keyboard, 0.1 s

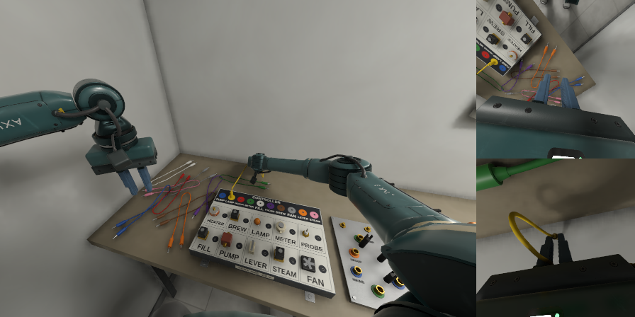R 119 486 671, 18 58 79, -98 0 22, 11. L -238 279 282, 0 100 0, -94 0 -34, 22. Base. Head -20 34. Camera 536, 0 56 83, 100 0 0

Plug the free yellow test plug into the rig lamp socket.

R> x6
